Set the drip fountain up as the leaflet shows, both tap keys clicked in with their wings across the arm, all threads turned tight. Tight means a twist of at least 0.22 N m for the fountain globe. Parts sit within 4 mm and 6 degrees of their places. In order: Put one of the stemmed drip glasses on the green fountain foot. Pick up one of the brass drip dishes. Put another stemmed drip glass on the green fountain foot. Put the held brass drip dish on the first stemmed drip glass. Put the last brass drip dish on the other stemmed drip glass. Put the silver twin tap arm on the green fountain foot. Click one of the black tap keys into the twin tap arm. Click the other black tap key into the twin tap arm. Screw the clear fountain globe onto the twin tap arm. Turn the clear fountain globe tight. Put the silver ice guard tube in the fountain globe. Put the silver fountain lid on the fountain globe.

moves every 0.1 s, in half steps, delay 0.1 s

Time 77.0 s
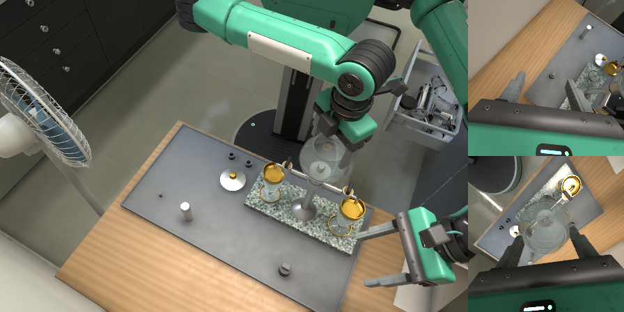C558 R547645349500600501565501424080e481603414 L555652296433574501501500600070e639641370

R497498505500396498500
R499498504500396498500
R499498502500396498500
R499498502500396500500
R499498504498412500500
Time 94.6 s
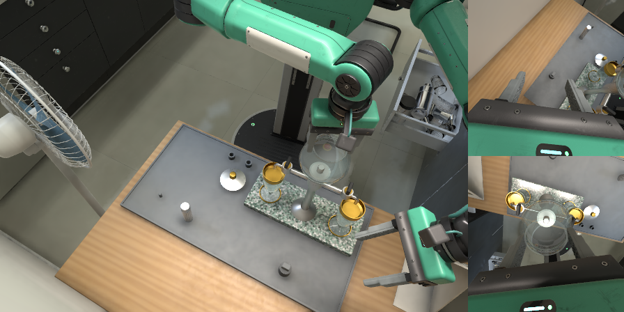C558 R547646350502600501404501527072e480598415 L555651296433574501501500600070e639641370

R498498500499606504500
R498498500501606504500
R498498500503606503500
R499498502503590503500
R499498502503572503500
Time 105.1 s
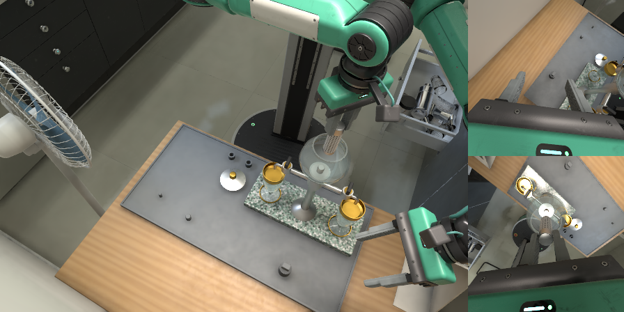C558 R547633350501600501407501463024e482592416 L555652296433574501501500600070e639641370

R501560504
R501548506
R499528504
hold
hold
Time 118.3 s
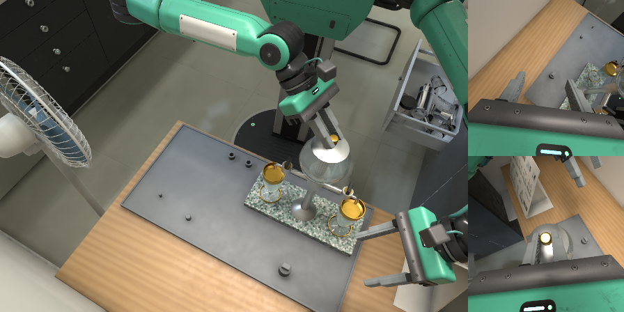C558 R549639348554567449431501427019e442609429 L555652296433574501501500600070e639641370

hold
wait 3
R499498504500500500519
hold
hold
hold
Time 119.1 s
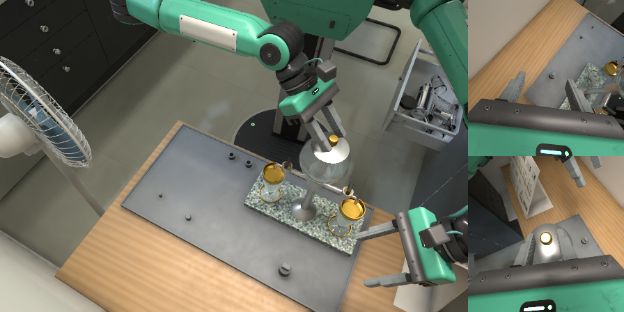C558 R549639348554567449431501427038e442609429 L555652296433574501501500600070e639641370

R499490504
R499472504
R487462514
R467464533
R447474552500500500532
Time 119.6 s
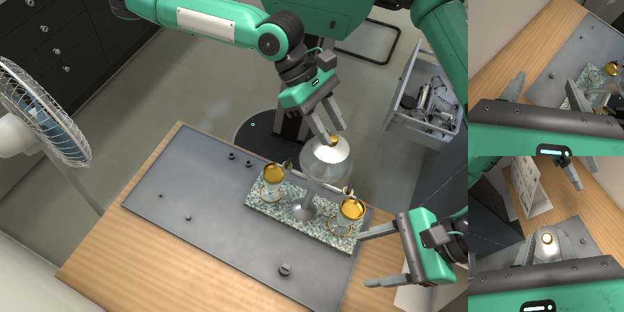C558 R545632351554567449431501428038e439606432 L555652296433574501501500600070e639641370

R433488564
R428498569
R428506569e438506565
R437508561e444508563
R452506549
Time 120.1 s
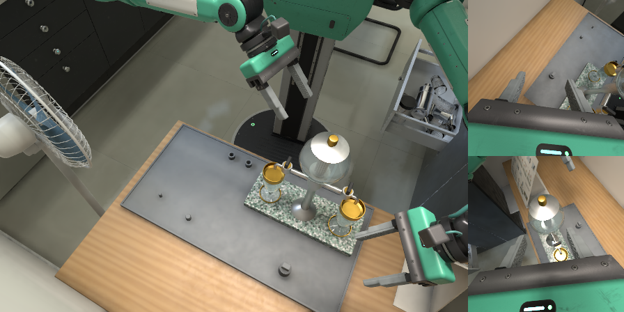C558 R527632369554567449431501428070e421607450 L555651296433574501501500600070e639641370

R471506532
R487502514
hold
hold
hold
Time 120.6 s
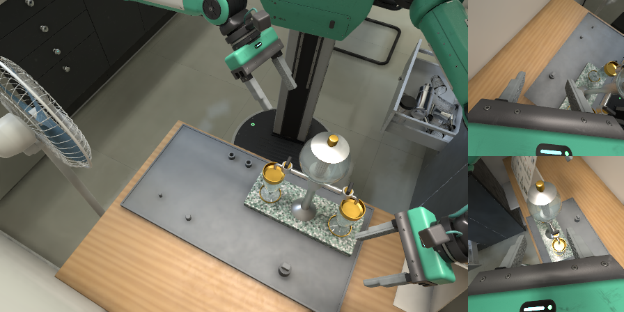C558 R523632372554567449431501428070e418608454 L555652296433574501501500600070e639641370

hold
hold
hold
hold
hold
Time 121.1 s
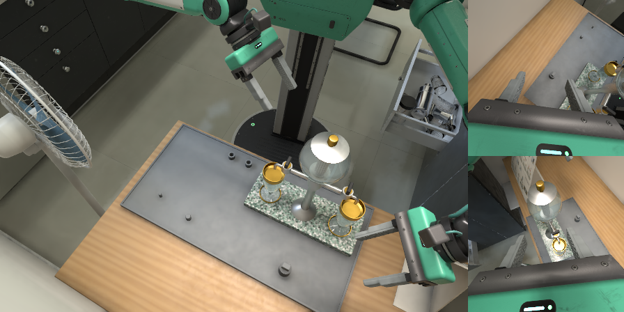C558 R523632372554567450431501428070e418608454 L555652296433574501501500600070e639641370

hold
hold
hold
hold
hold
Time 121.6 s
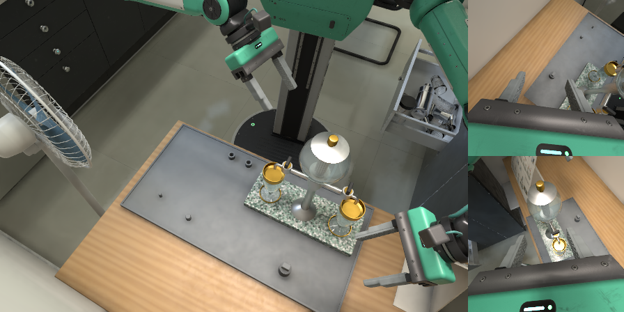C558 R523632372554567450431501428070e418608454 L555652296433574501501500600070e639641370

done
